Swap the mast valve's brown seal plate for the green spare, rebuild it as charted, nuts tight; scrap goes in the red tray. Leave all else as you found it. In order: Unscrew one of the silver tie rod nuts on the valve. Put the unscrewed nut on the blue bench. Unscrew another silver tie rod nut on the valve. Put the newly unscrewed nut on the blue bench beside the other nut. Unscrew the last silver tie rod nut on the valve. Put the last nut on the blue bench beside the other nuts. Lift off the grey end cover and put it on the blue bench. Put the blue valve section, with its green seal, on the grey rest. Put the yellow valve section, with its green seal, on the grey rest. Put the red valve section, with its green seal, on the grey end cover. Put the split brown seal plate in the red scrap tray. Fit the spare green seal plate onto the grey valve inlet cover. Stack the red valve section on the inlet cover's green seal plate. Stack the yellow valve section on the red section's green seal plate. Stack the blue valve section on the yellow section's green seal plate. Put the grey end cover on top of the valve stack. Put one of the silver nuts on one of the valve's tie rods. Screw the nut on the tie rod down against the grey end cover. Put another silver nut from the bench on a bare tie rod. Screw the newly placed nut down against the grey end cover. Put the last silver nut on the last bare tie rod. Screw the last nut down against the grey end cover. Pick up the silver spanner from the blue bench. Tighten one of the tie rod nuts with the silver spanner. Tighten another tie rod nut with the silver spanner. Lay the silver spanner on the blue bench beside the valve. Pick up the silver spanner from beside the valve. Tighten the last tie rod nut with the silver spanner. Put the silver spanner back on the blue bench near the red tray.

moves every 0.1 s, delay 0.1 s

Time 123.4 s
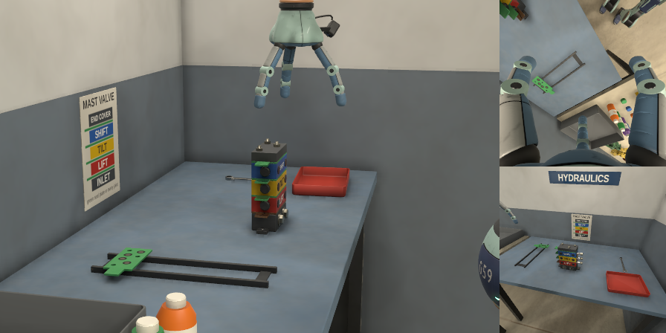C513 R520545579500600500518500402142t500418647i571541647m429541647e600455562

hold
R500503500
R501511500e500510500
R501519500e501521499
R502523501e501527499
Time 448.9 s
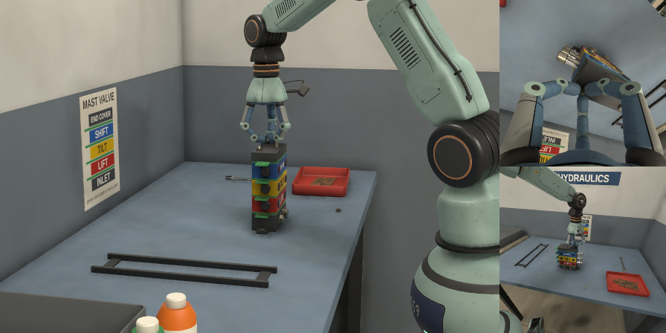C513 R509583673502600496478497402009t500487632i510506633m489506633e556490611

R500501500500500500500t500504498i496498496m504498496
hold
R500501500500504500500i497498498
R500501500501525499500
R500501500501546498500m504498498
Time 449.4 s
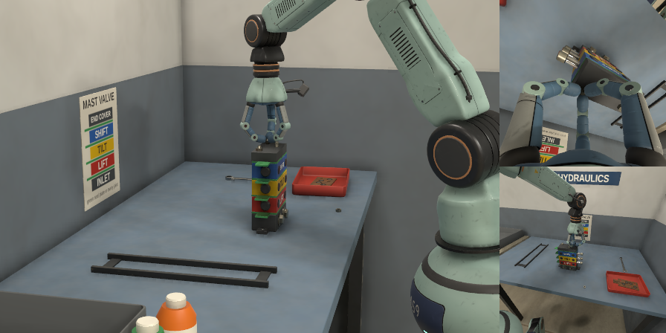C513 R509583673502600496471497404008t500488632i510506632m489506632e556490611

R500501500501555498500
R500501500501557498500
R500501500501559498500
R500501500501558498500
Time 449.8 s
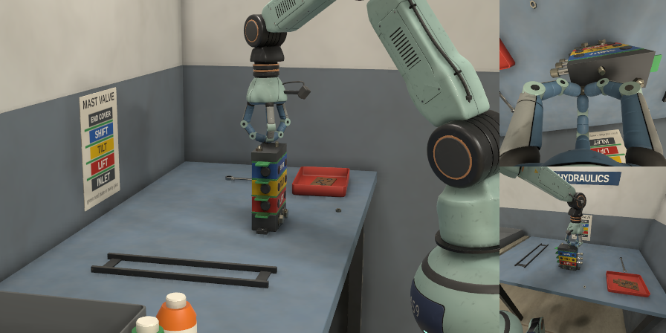C513 R509583673502600496410500456008t500488632i510506632m489506632e556490611

R500501500501557498500
R500501500501557498500t500504498i495497497m505497497
R500501500501559497500
R500501500501559497500t500505497i494497496m506496496
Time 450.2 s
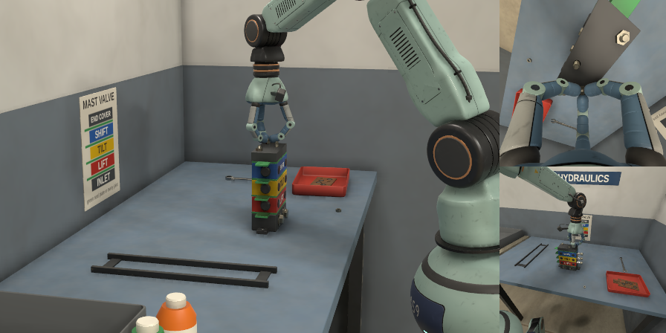C513 R509583673502600496409503540008t500488632i510506632m489506632e556490611

R500502500502558498500i493496496m507496495
R500502500502557498500t500506496i493496495m508495494
R500501500501558498500i492495495m509495494
R501501500501558498500
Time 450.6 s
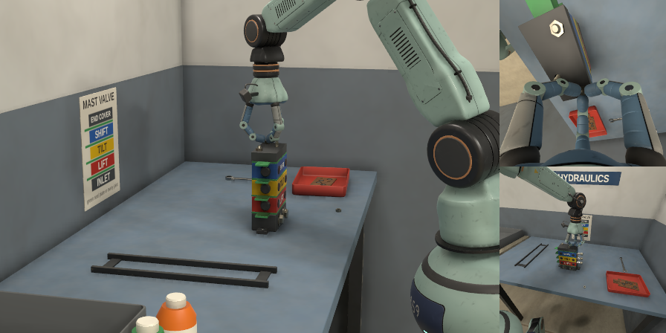C513 R509583674502600496472504596008t500488632i510506632m489506632e556490611

R501502500501559498500t500508495i491495494m510494493
R500502499501557498500i490494493m511494492
R500502499501557497500
R501502499501558497500t500509494i488493492m512493491
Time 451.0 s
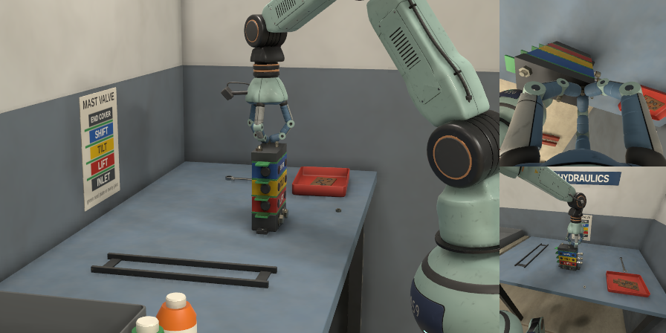C513 R509583674502600496557502582008t500489632i510506632m490506633e556490611

R501502499501557498500i488493491m513492490
R501502499501558498500
R500502499501557497500t500510492i486492489m514492488
R500502499501557497500
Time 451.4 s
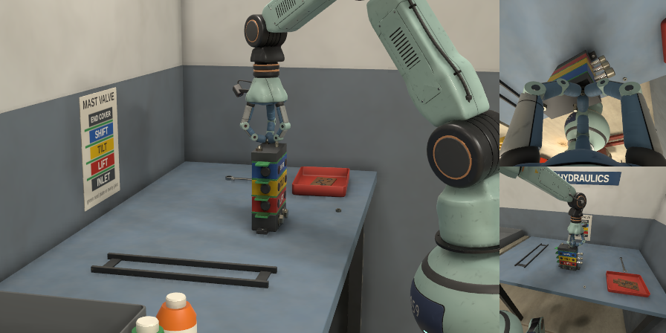C513 R509583674502600496599499510008t500489632i510506632m490506633e556490611

R500502499501557498500t500511492i485492488m515491487
R500502499501553498500t500509494i488493491m512493490
R500501499501534498500t500503498i496498497m504497497
Rt500499500i501500500m499500500
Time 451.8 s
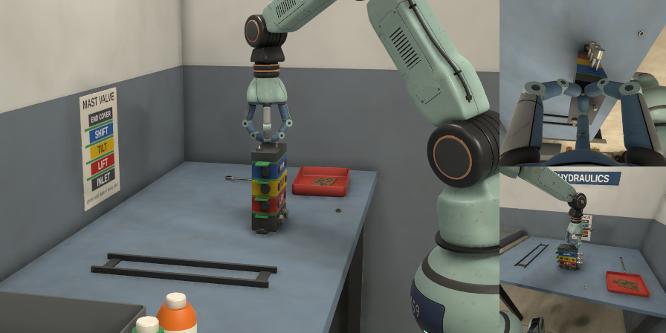C513 R509583674502600496577496436008t500489632i510506632m490506633e556490611

Rt500497500i503502500m497502500
R500501499500500500500t500495500i504503500m496503500
hold
Rm497501500
